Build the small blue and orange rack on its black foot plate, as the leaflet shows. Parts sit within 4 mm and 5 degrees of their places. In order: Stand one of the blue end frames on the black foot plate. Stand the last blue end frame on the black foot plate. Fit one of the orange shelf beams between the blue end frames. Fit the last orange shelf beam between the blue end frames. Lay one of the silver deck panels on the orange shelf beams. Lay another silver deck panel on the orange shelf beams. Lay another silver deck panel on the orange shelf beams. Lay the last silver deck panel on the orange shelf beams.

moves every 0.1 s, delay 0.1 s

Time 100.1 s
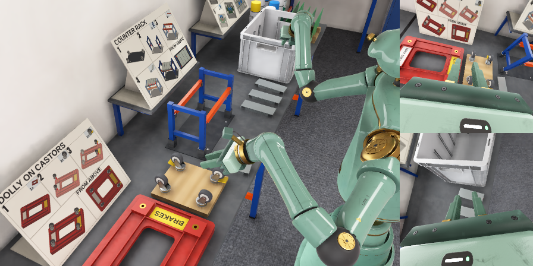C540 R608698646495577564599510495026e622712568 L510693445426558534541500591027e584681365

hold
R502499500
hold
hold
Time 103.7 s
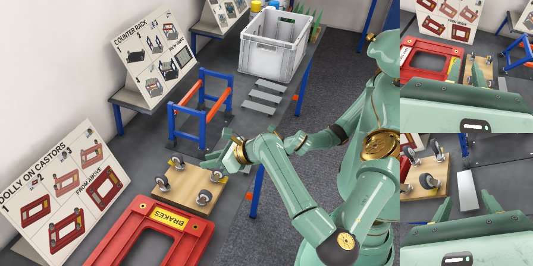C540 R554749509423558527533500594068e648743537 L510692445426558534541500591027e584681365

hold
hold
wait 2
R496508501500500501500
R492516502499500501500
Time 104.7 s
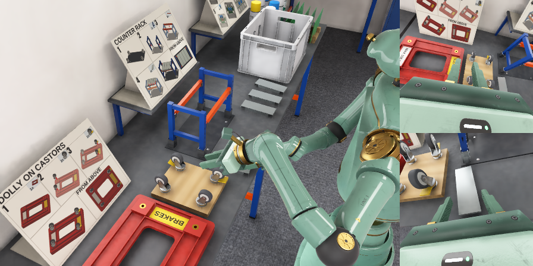C540 R550757510422557527533501594068e647742541 L510692445426558534541500591027e584681365

R494513502
R495511502
R496508502
R498505501
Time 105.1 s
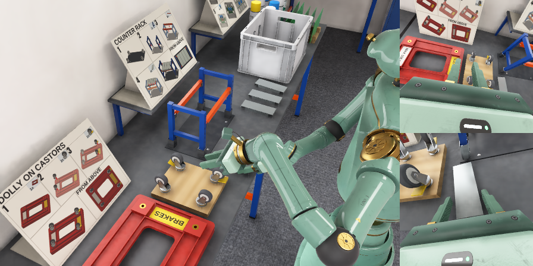C540 R547763510422557527533501594068e646741542 L510692445426558534541500591027e584681365

R499503501
hold
hold
R501499500500500500460
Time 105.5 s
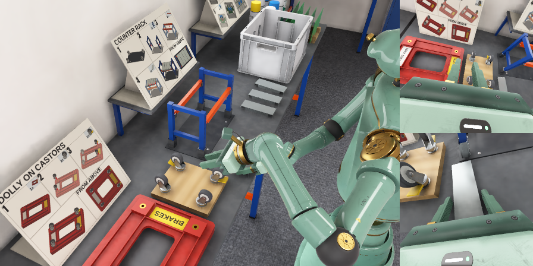C540 R546764511422557526533501594068e645741542 L510692445426558534541500591027e584681365

R501499500500500500460
R500500500500500500460
R500500500500500500490
R500500499500500500490
R500500500500500500490
hold
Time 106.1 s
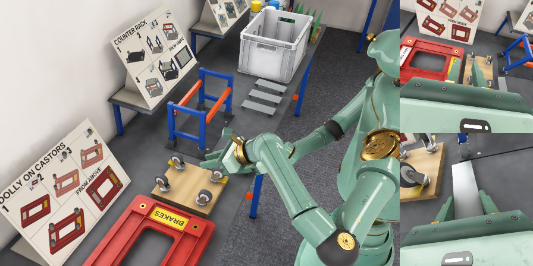C540 R546764511422557526533501594057e645741542 L510692445426558534541500591027e584681365

hold
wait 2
R501491500
R501480500
R500469499
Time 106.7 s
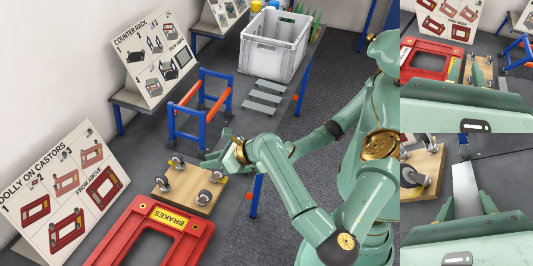C540 R547760511422557526533501594057e645741541 L510693445426558534541500591027e584681365

R500463499
R499455499
R499448499
R499440500
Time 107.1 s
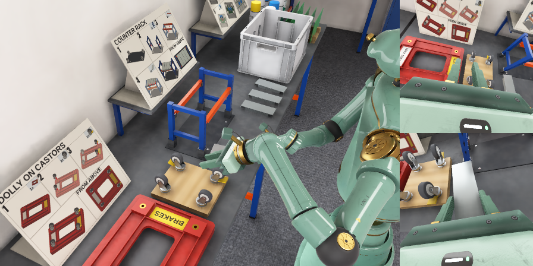C540 R546743511422557526533501594057e642740537 L510692445426558534541500591027e584681365

R500434500
R499431501e473480484
R497430502e464472494
R494429506e458464501
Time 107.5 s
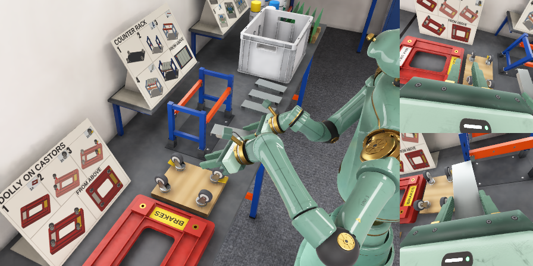C540 R546716511422557526533501594057e631732531 L510692445426558534541500591027e584681365

R491431509500501500500e458458505
R484439515500502500500e461455514
R476451523e465454527
R465469534500503501500e473457539
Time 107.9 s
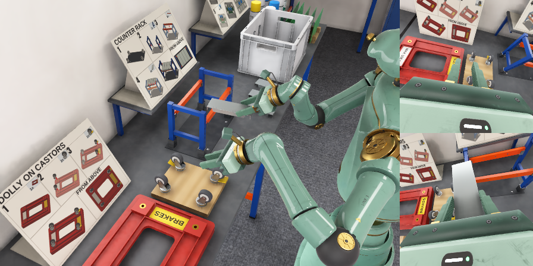C540 R539691517423558528534501594057e615714537 L510692445426558534541500591027e584681365

R457485543500504501500
R454501546500504500500
R455513544500503500500
R460525539500502501500
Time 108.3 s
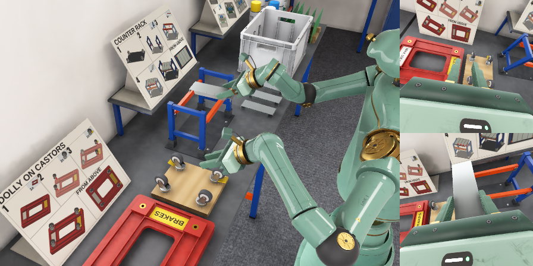C540 R521690534425558532540500592057e610700551 L510692445426558534541500591027e584681365

R467532533500502501500
R476537524e504506508
R484538515
R490537508501500501500
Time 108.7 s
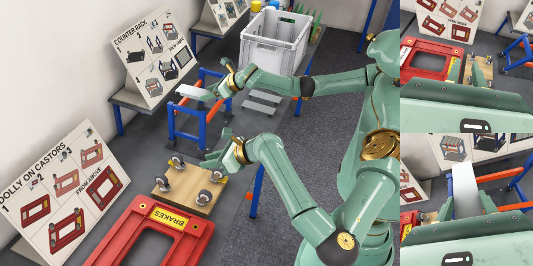C540 R510704545426558533541501591057e611700556 L510693445426558534541500591027e584681365

R494532505
R497526503
R499519502
R499511501
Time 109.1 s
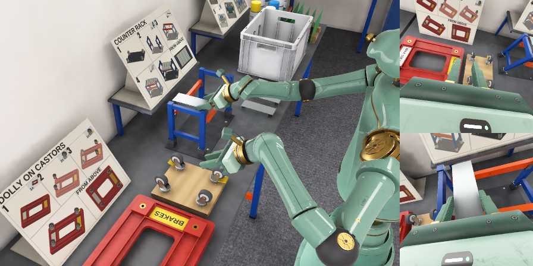C540 R508715546426558534541500591057e612703556 L510692445426558534541500591027e584681365

R500505500
hold
hold
hold
R500502499500500501500
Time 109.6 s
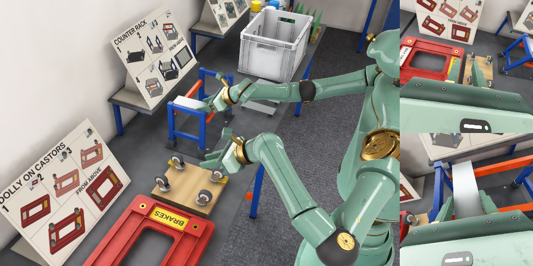C540 R508717546426558534541500591057e612704556 L510692445426558534541500591027e584681365

R500505497500500502500
R501506497501500502500
R501506497501500502500
R500506498
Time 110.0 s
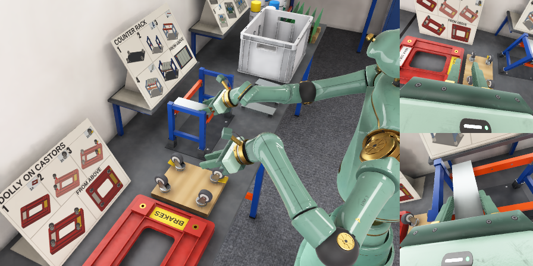C540 R507719545424556534541500591057e613705556 L510693445426558534541500591027e584681365

R500507499
R501507500
R501507500
R501505500
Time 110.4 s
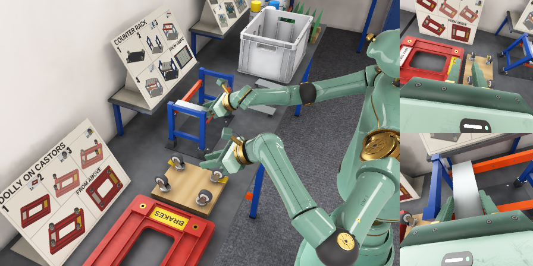C540 R507722545424555534541501591057e614707556 L510692445426558534541500591027e584681365

R501504500
R501503500
R500502500
R500501500
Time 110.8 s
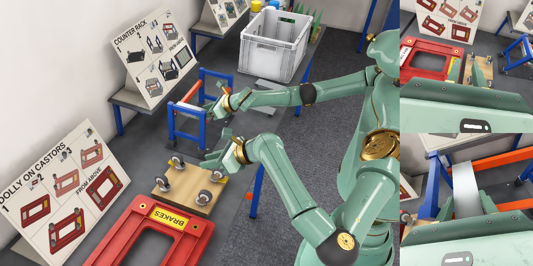C540 R507724545424556534541501591057e614707556 L510692445426558534541500591027e584681365

hold
R501501500
hold
hold
R500499500
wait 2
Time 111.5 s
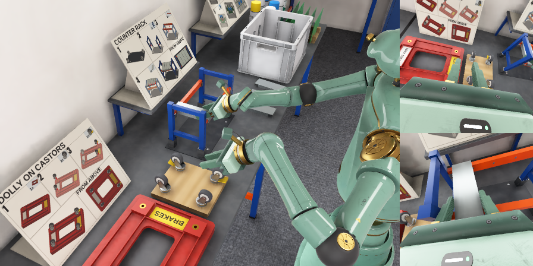C540 R507724545424556534541501591057e614707556 L510693445426558534541500591027e584681365

hold
R501500500500500500515
R501500500500500500504
R502498500
R504493499
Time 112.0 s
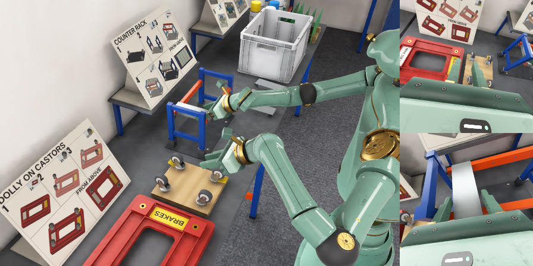C540 R508724545424556534541501591061e614707556 L510692445426558534541500591027e584681365

R508487498
R512480498
R516475500
R522473505500501500500
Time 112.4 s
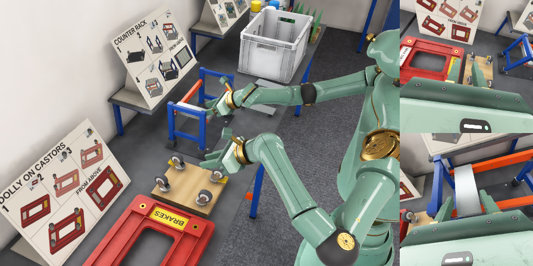C540 R512716544424556534541501591061e615708558 L510692445426558534541500591027e584681365

R529478512500501500507
R536488524500502499500
R542499536
R546507544
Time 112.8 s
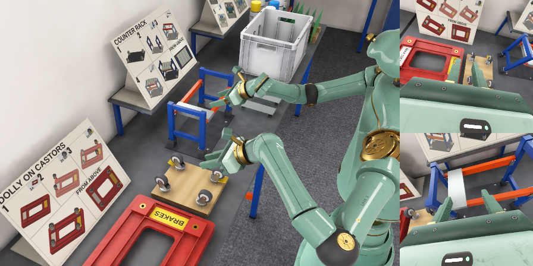C540 R526711553425556535543501590068e623715566 L510692445426558534541500591027e584681365

R547511547500502500500
R547513549500502499500
R546515549500502499500
R546515550500502499500
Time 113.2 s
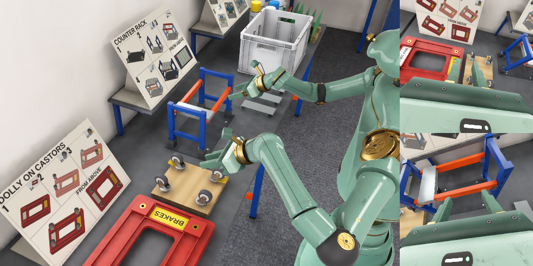C540 R546716573426556536544501590068e641722582 L510692445426558534541500591027e584681365

R547515550500502499500e557504534
R547515550e560499532
R547515550500502499500
R546515550
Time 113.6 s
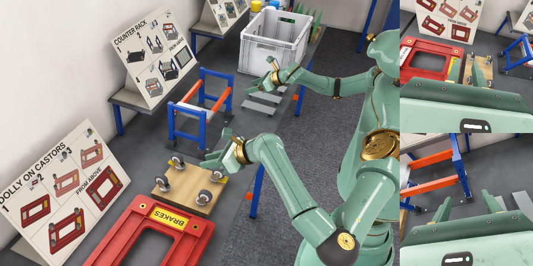C540 R565722593427557538546500589068e666722595 L510693445426558534541500591027e584681365

R546514549500502500500
R547514549e567469521
R547514550500502499500e564462516
R546514550e558453513
